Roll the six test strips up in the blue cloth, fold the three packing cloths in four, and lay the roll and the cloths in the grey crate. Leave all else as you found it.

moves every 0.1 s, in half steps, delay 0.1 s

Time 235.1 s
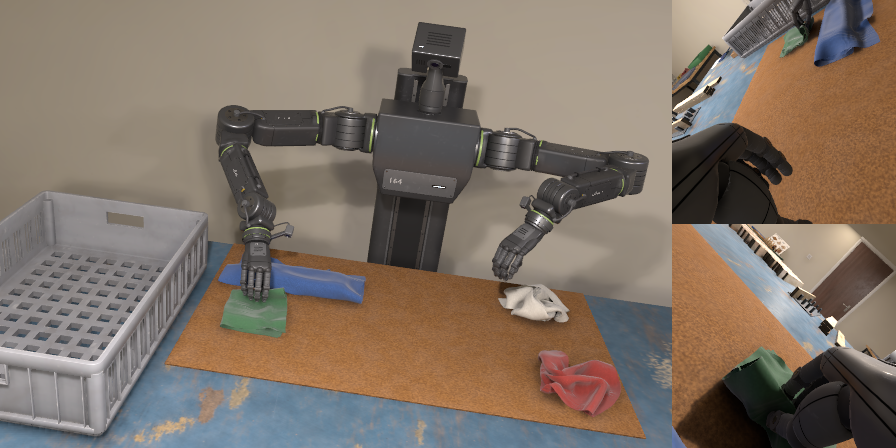C524 R478693577505597475518474405000t515538602i518552604m503547605r489549603l476549593e444629674 L614672598500600500582500558040t513487605i518435605m504434605r490434602l477432592e691625658

R499496509t498476502i500513501m501517500r501508499
R500496507t499487500i500506500m500509500r500507499l501508499
R500496507t500495500l501505499
R501496508t500499500
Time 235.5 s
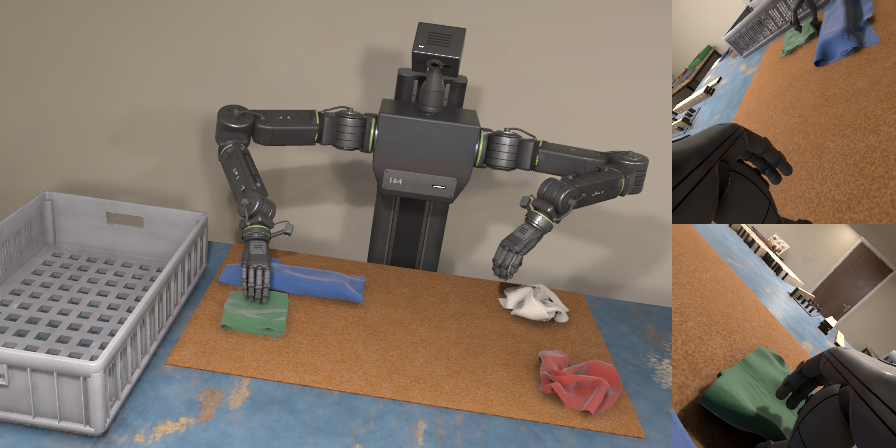C524 R478692578505597475518474405039t512513604i518566605m503566605r490564602l476566592e444629675 L614671598500600500582500558040t513487605i518435605m504434605r490434602l477432592e691625659

R500496510
R499496509
R499496509
R499496509
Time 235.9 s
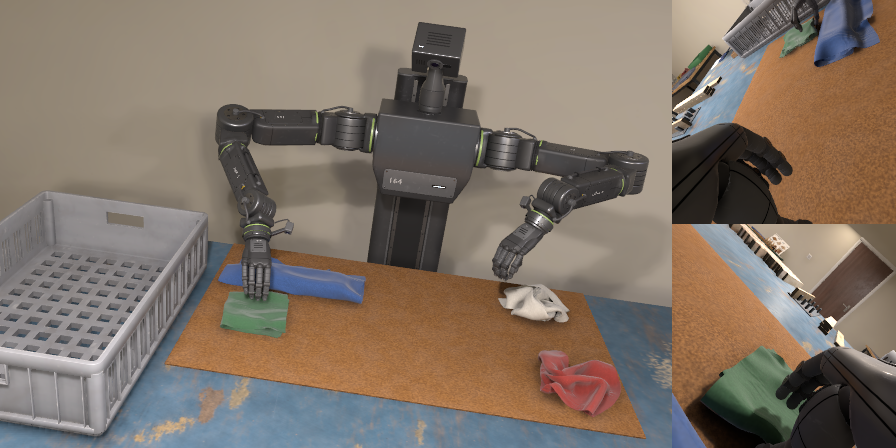C524 R478692579505597475518474405040t512513605i518566605m503566605r489566602l477568592e443629677 L614671598500600500582500558040t513487605i518435605m504434605r490434602l477432592e691625659

R499496509
R499496509
R499496509
R500496507
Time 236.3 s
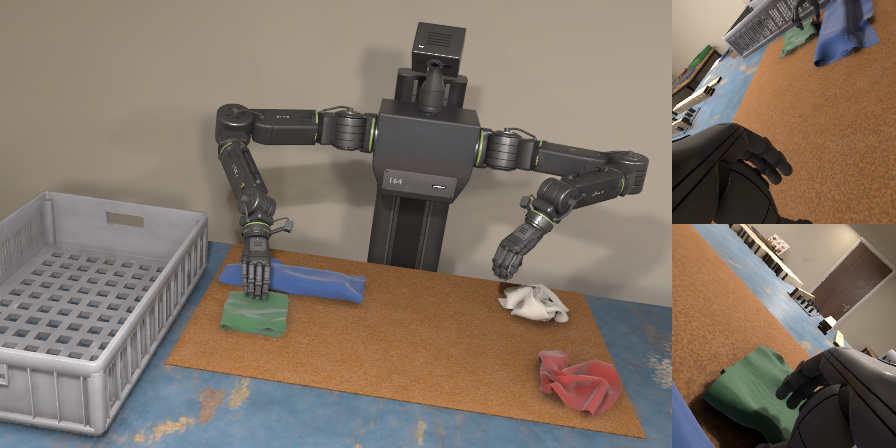C524 R478691580505597475518474405040t512513605i518566605m503566605r489566602l477568592e443629678 L614671598500600500582500558040t513487605i518435605m504434605r490434602l477432592e691625659

R501494506
hold
R500496503
hold
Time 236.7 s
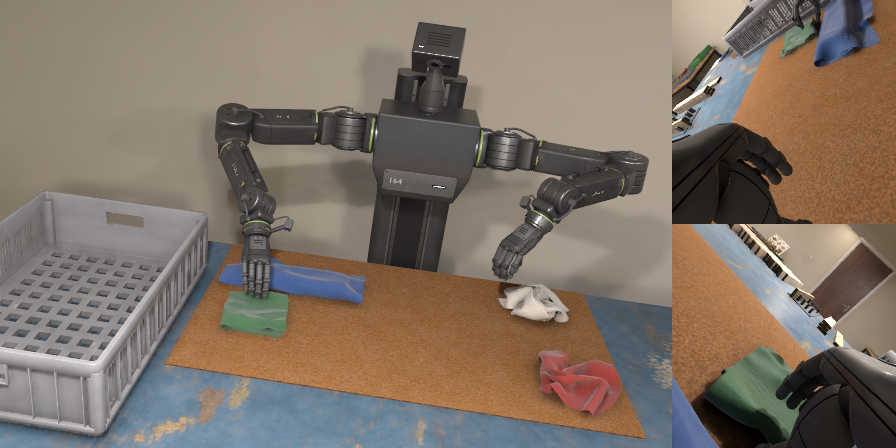C524 R478691581505597475518474405040t512513605i518566605m503566605r489566602l477568592e443629679 L614671598500600500582500558040t513487605i518435605m504434605r490434602l477432592e691625659

hold
R502488504502500501500
R504478508504502501500
R508464513508504503500
R510456517509504501500
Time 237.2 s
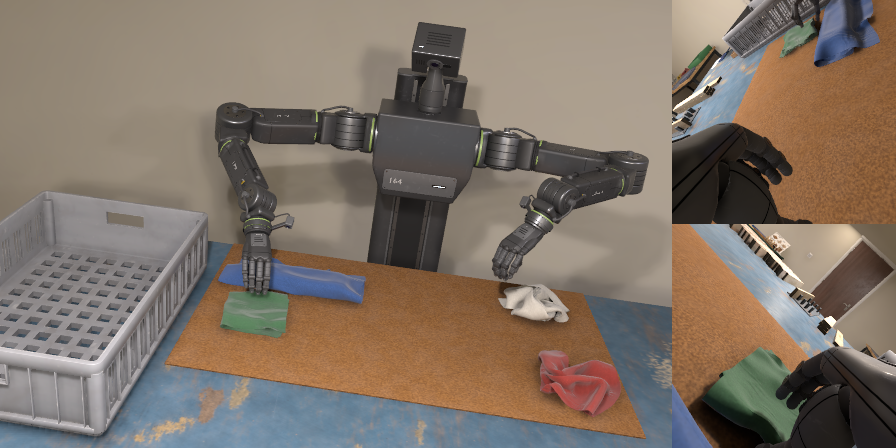C524 R478689582504597476517476405040t512513605i518566605m503566605r489566602l477568592e442629679 L614671598500600500582500558040t513487605i518435605m504434605r490434602l477432592e691625659

R510450517510504503500
R511450515512504501500
R510454514510504503500
R508460513509504501500e500482503
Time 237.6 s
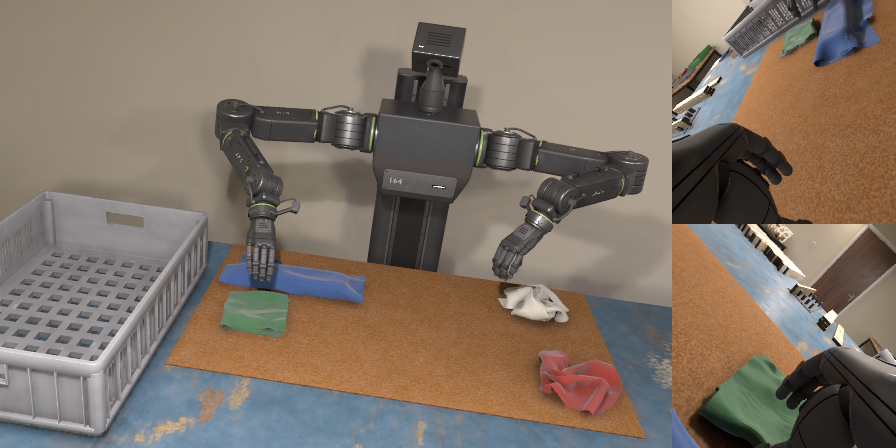C524 R479681584503598482515482403040t512513605i518566605m503566605r489566602l477568592e442627681 L614671598500600500582500558040t513487605i518435605m504434605r490434602l477432592e691625659

R506468512506502502500
R504476508504502501500
R504484505
hold
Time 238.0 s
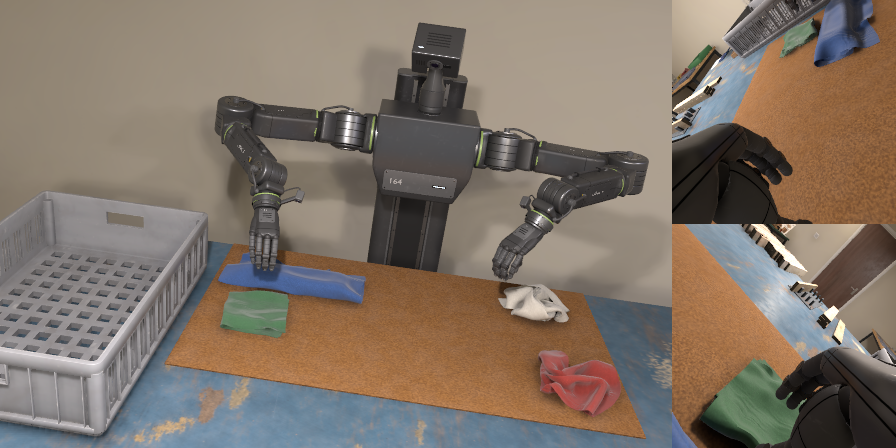C524 R480675586502599486513485402040t512513605i518566605m503566605r489566602l477568592e442624681 L614671598500600500582500558040t513487605i518435605m504434605r490434602l477432592e691625659

hold
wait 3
R500500503 L506500502501496498500
L510498503502492497500
L519498501506484495500
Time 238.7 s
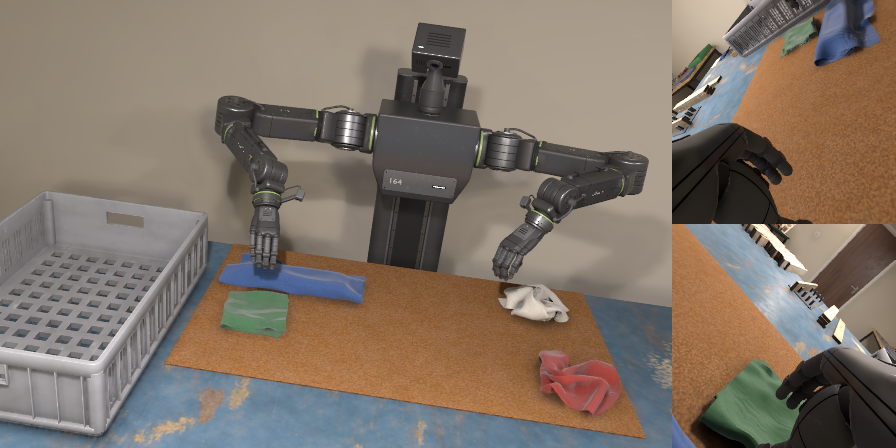C524 R480675586501599486513486402040t512513605i518566605m503566605r489566602l477568592e442624681 L615672598500600500581500559040t513487605i518435605m504434605r490434602l477432592e691625659

L526498501507478493500
L535498503510472493500
L540498502511468491500
L542498503513466489500
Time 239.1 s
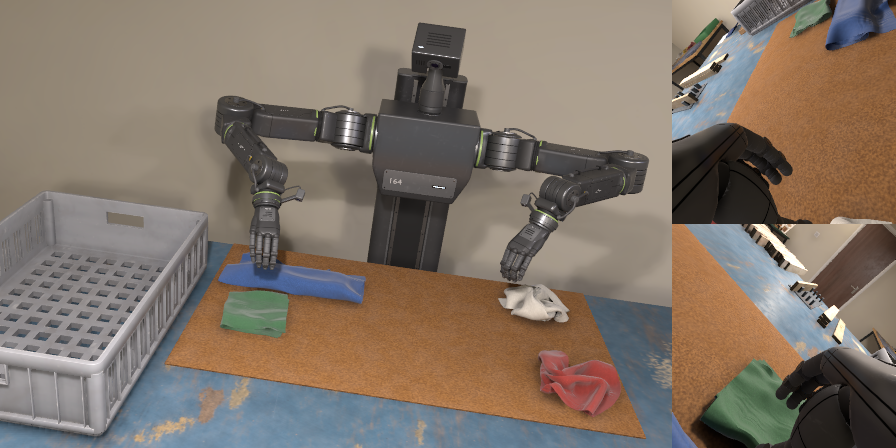C524 R480675586502599486513486402040t512513605i518566605m503566605r489566602l477568592e442624682 L620671598503600506572494569040t513487605i518435605m504434605r490434602l477432592e692625660

L543498501513464489500
L543500501514464490500
L545502502514464490500
L545504502514464490500
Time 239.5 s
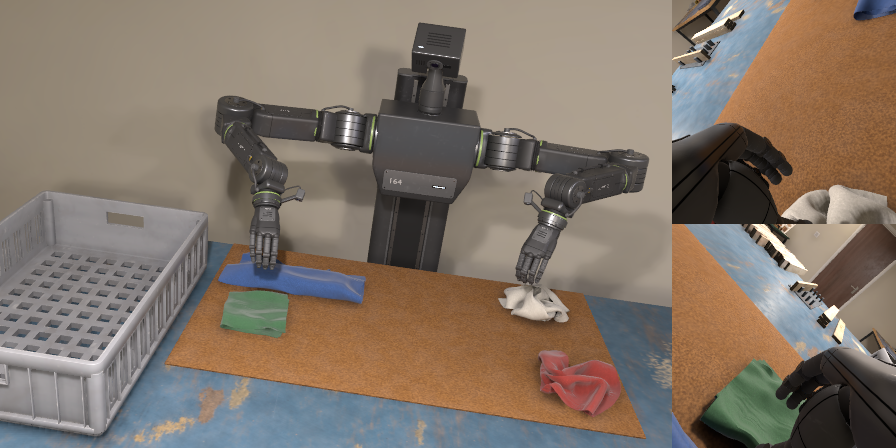C524 R480675586501599486513486402040t512513605i518566605m503566605r489566602l477568592e442624681 L627671598507599515556484581040t513487605i518435605m504434605r490434602l477432592e692625662

L543506501514466490500
L543508501516466492500e498492499
L543510498515466493500
L544514500515464493500
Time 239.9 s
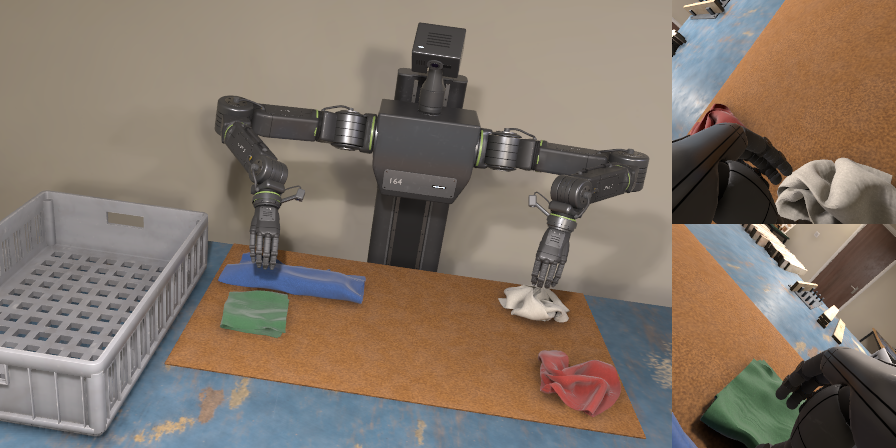C524 R481675586501599486513486402040t512513605i518566605m503566605r489566602l477568592e442624681 L635673599508596525537474589040t513487605i518435605m504434605r490434602l477432592e693625662

L543516498513464495500
L543520501515464496500
L542520500515466496500
L539520501515466496500
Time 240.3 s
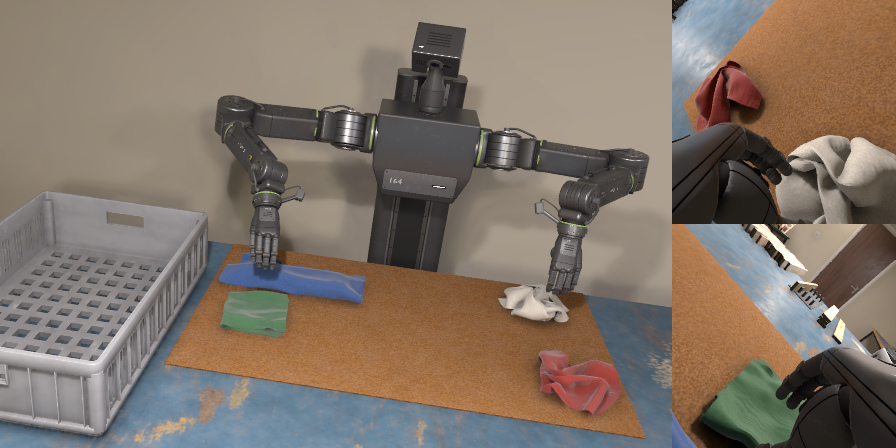C524 R481675586501599486513486402040t512513605i518566605m503566605r489566602l477568592e442624681 L642676599504594535516465592040t513487605i518435605m504434605r490434602l477432592e693625663

L537520499514470498500
L532518500511472498500
L529516501511476498500
L523512499508480499500
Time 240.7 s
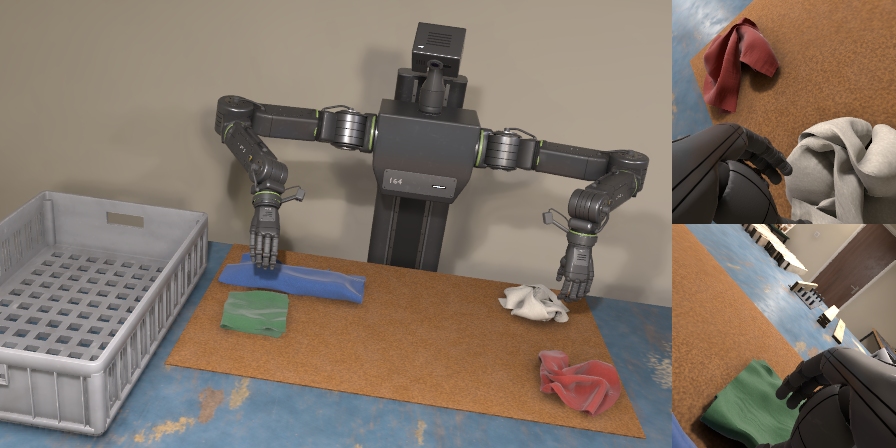C524 R481675586501599486513486402040t512513605i518566605m503566605r489566602l477568592e442624681 L648679599498590543499457590040t513487605i518435605m504434605r490434602l477432592e693626663

L520510499507484497500
L514508500504488498500
L510506503503492500500
L506502502
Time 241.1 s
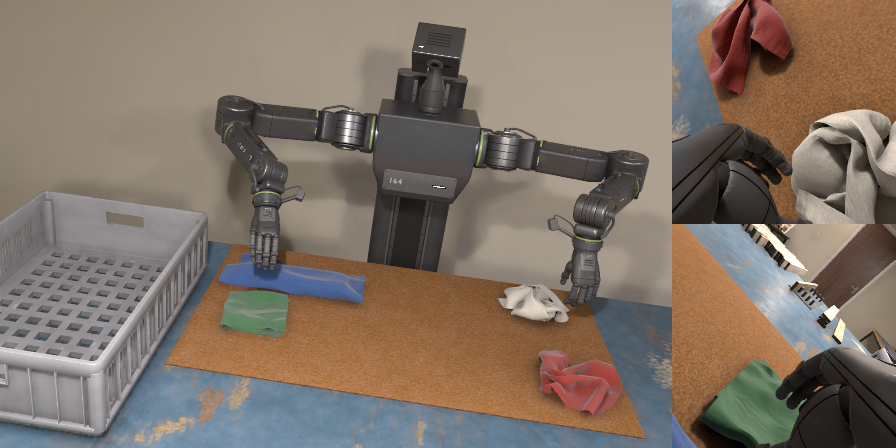C524 R481675586501599486513486402040t512513605i518566605m503566605r489566602l477568592e442624681 L651681598494589546490454588040t513487605i518435605m504434605r490434602l477432592e693626662

hold
hold
hold
L499508502
L499518504
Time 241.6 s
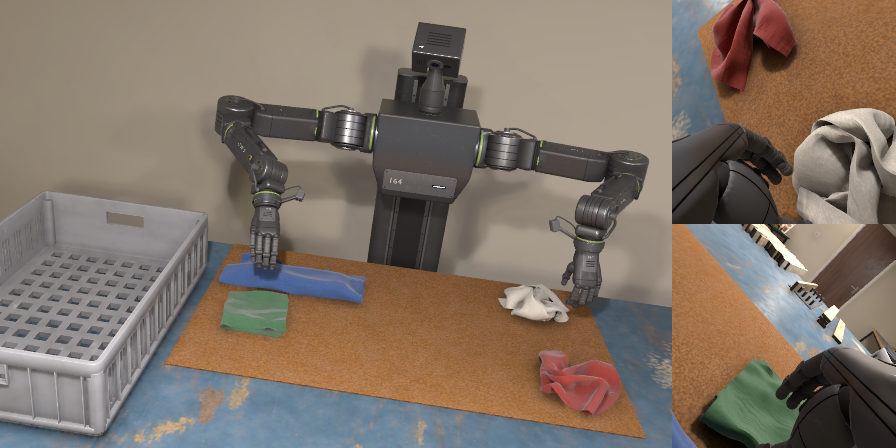C524 R481675586501599486513486402040t512513605i518566605m503566605r489566602l477568592e442624681 L652681598493588546489453588040t513487605i518435605m504434605r490434602l477432592e693626663

L499528504
L499534504
L499538504
L499538504
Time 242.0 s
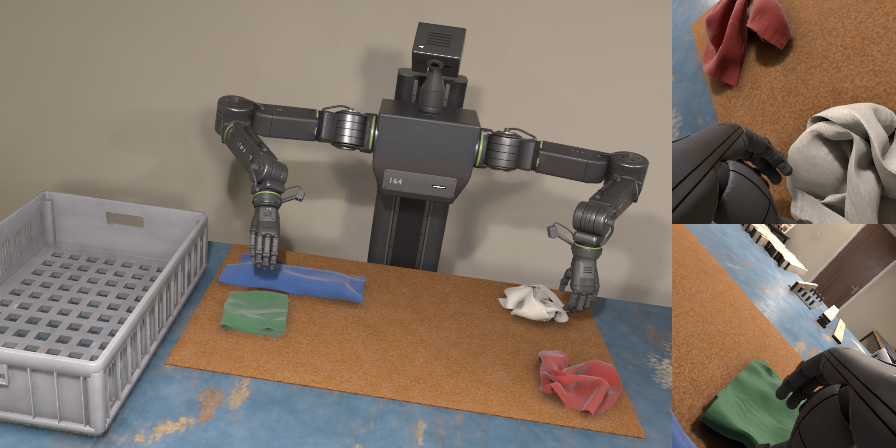C524 R481675586501599486513486402040t512513605i518566605m503566605r489566602l477568592e442624681 L651686599494588546489453588040t513487605i518435605m504434605r490434602l477432592e693627662

L499530512
L498520520
L497510525
L497504522
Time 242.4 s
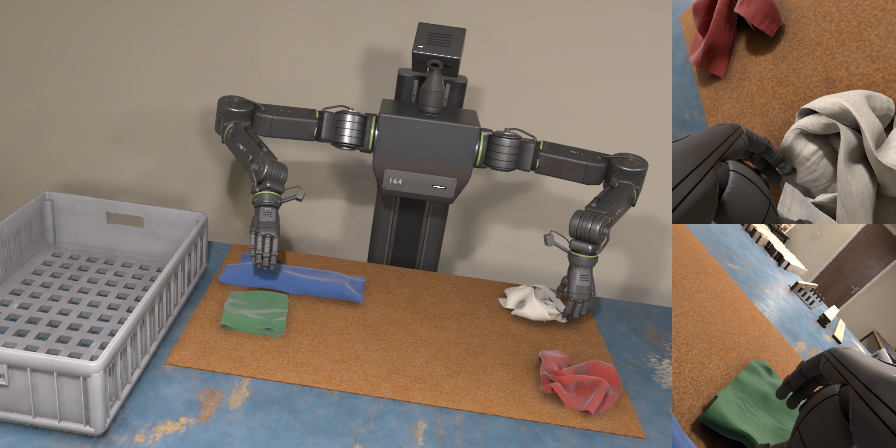C524 R481675586501599486513486402040t512513605i518566605m503566605r489566602l477568592e442624681 L651691601494588546489453588040t513487605i518435605m504434605r490434602l477432592e693628663

hold
hold
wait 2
L500498503t500494500i500505500m500505500r500505500l500505500
L500496503
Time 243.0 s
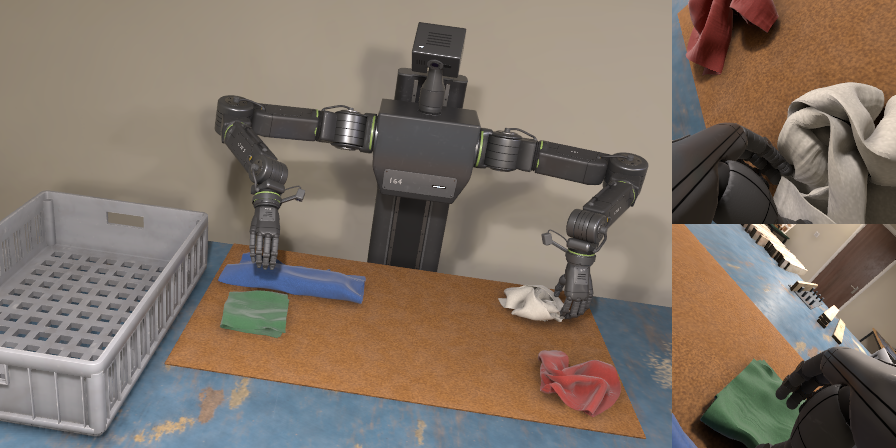C524 R481675586501599486513486402040t512513605i518566605m503566605r489566602l477568592e442624681 L651692603494588546489453588040t513487605i518435605m504434605r490434602l477432592e694629665

L500494503i500505500r500505500l500505500
L499494502t500495500i500506500m500504500r500505500l500505500
L499494502t500495500m500504500r500505500l500505500
L498494503i500506500m500504500r500506500l500505500
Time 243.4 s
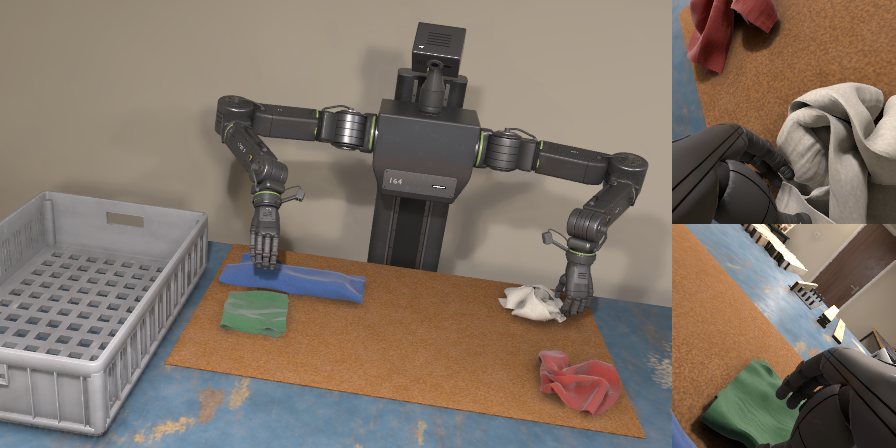C524 R481675586501599486513486402040t512513605i518566605m503566605r489566602l477568592e442624681 L651691603494588546489453588028t513481605i518441605m504439605r490440602l477439592e694629665

Lt500495500i500506500m500504500r500506500l500505500
Lt500495500i500506500m500504500r500506500l500505500
Lt500495500i500506500m500504501r500506500l500505500
Lt500495500i500506500m500504501r500506500l500505500
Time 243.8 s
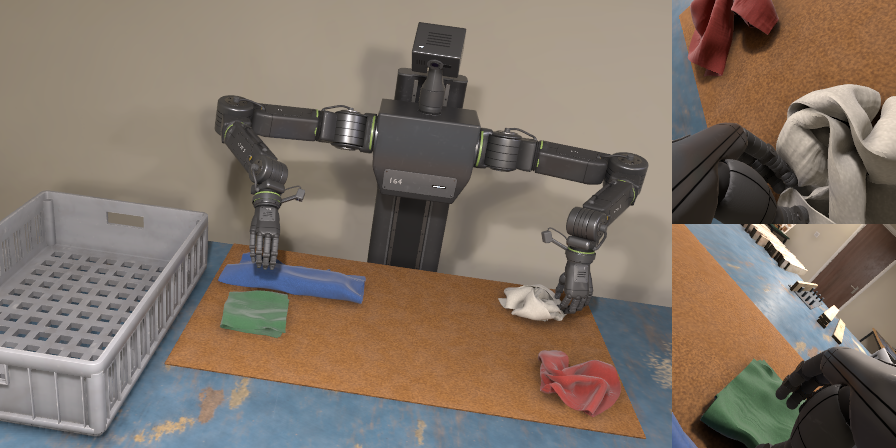C524 R481675586501599486513486402040t512513605i518566605m503566605r489566602l477568592e442624681 L651690603494588546489453588016t513475605i518448606m504445605r490447602l477445592e694629665

Lt500495500i500506500m500505500r500506500l500505500
Lt500495500i500507500m500506500r500506500l500505500
Lt500494500i500507499m500506500r500506500l500505500
L499498504t500494500i500507498m500506500r500506500l500505500
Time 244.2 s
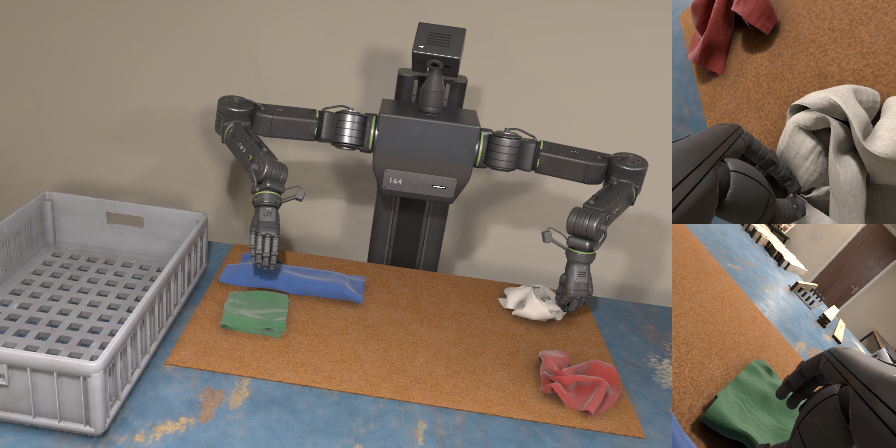C524 R481675586501599486513486402040t512513605i518566605m503566605r489566602l477568592e442624681 L651690603494588546489453588004t513470605i518455606m504450606r489455603l477451592e694629665

Lt500494500m500506500r500505499l500505500
Lt500493499m500506499l500505500
Lt500492499m500506499l501504500
Lt501493498i499504499m500501499r500501500
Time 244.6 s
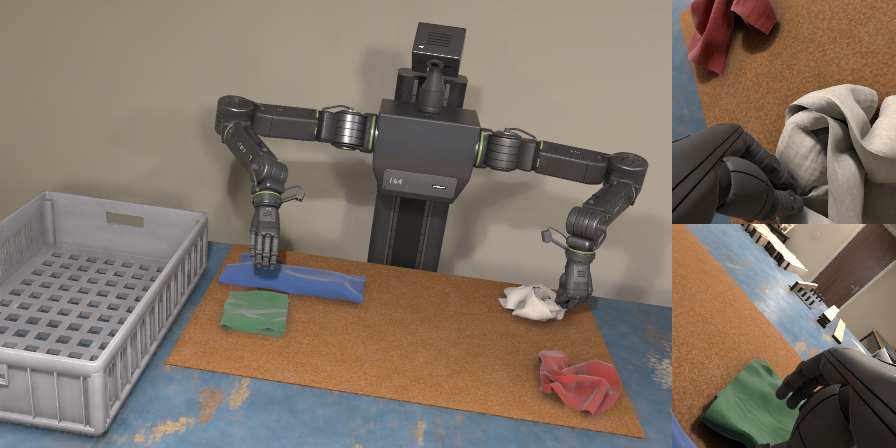C524 R481675586501599486513486402040t512513605i518566605m503566605r489566602l477568592e442624681 L651690603494588546489453588000t512466606i518459605m504458606r489461602l476458592e694629665

Lt501487496i499507497m500503498
Lt502484494i498509496m500504498
hold
Lt502486495
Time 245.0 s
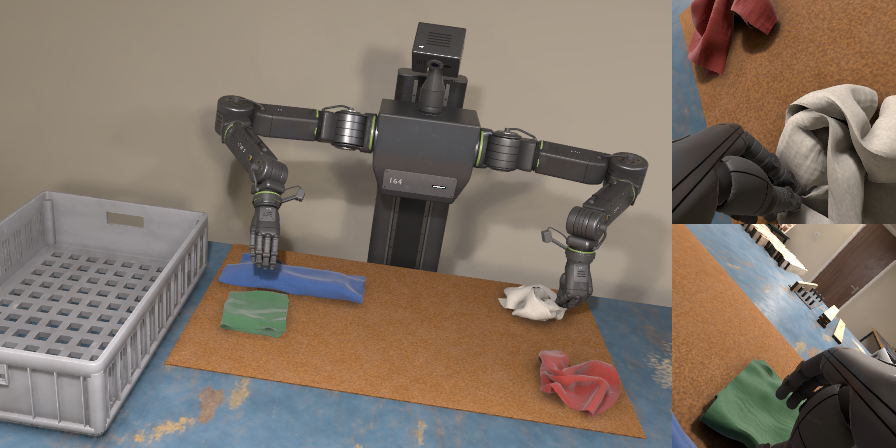C524 R481675586501599486513486402040t512513605i518566605m503566605r489566602l477568592e442624681 L651690603494588546489453588000t512463605i518458605m503459605r489462602l477460592e694629665

Li500510496
hold
hold
hold
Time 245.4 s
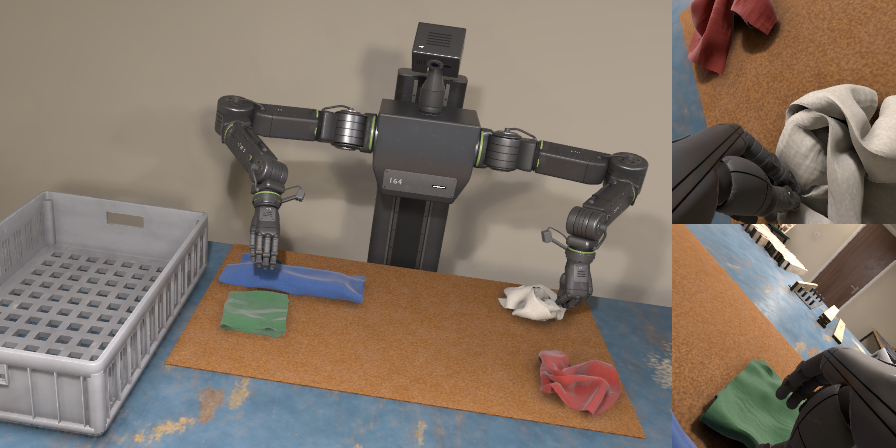C524 R481675586501599486513486402040t512513605i518566605m503566605r489566602l477568592e442624681 L651690603494588546489453588000t512462605i519458605m503459606r489462602l477460592e694629665

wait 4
L498488503498502499500
L497474505494504498500t503481493i497512495m501505497
L491454506487508498500t503477490i497514493m501506496
L487442505481514499500
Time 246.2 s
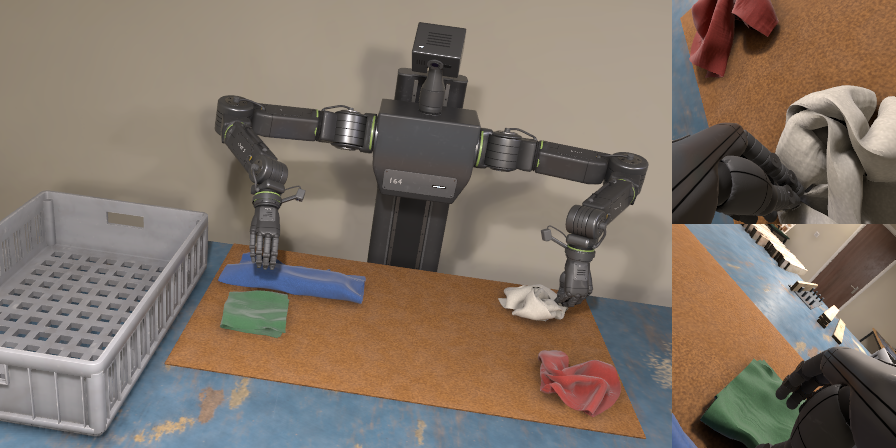C524 R481675586501599486513486402040t512513605i518566605m503566605r489566602l477568592e442624681 L650689603494589546490454588000t512462605i519458605m503459606r489462602l477460592e694629666

L478434504478518499500i498515493
L471434499479522502500t504478490
L463434496479524502500
L461438492480528503500t502503500i499500500m500500499r500496500l500496500
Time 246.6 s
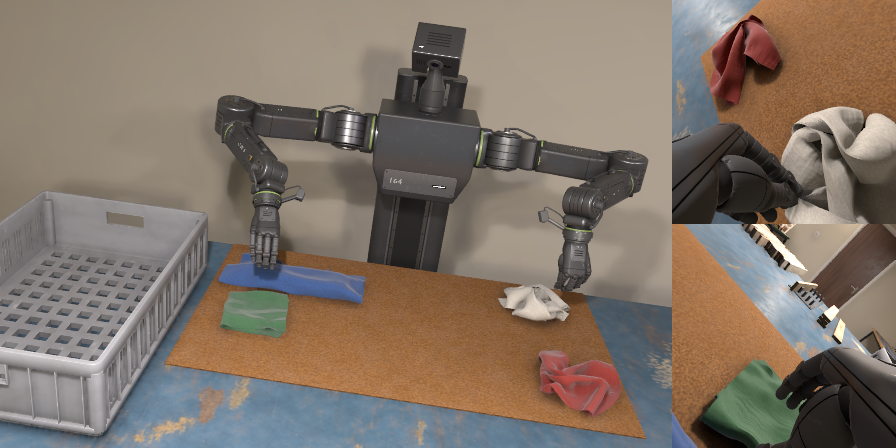C524 R481675586501599486513486402040t512513605i518566605m503566605r489566602l477568592e442624681 L647679603499594535498465594000t511460604i518459605m504458606r489462602l477460592e695628669

L459438493479528502500t501504500i500499500m499499500
L459440493479528502500
L460442494479528505500t500498498i500502499m499500500e497482498
L463444493480526503500t501496498i500503499m500501500
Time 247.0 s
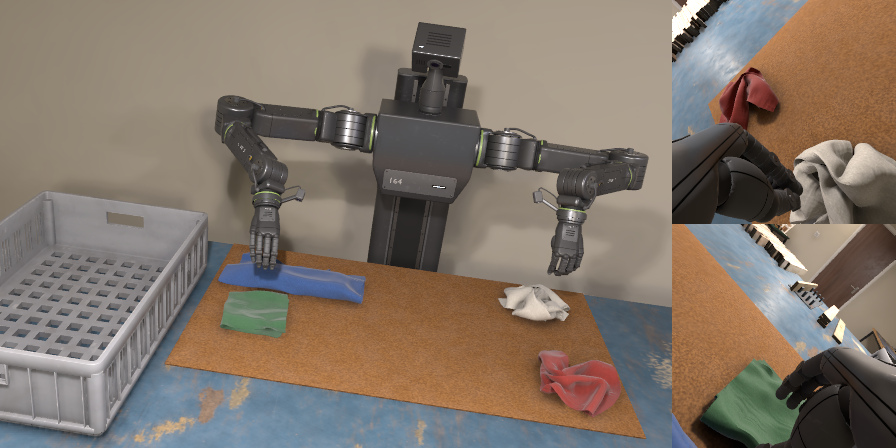C524 R481675586501599486513486402040t512513605i518566605m503566605r489566602l477568592e442624681 L640668601502597523514477596000t511464605i518457606m503458605r489458602l477456592e695626669

L467450494483524503500t501495498
L472458495486520502500
L478468497489514502500m501501499
L484476498492510501500
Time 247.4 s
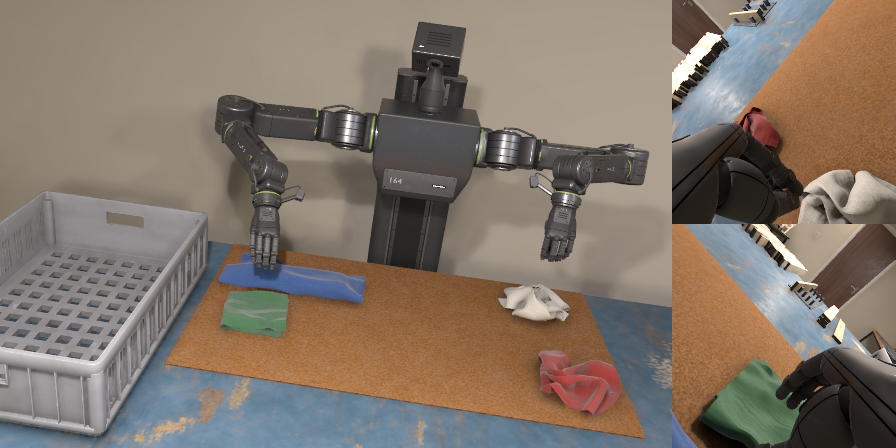C524 R480675586501599486513486402040t512513605i518566605m503566605r489566602l477568592e442624681 L634659600503599512529487595000t511463604i519458605m503458606r489458602l477456592e695623668

L490486500494506501500m500502499
hold
hold
hold
